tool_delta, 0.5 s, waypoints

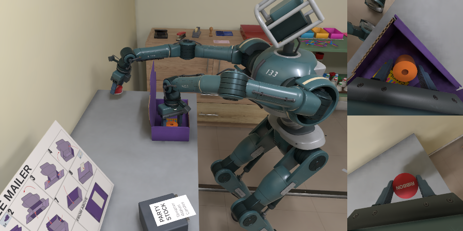R -284 675 1307, -37 92 15, 37 0 93, 58. L 2 713 1019, -1 100 0, -87 -1 -49, 63. Base. Camera 739, 1 54 84, 100 -1 0

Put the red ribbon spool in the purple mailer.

R484549464499500501497 L500501452 B500500500
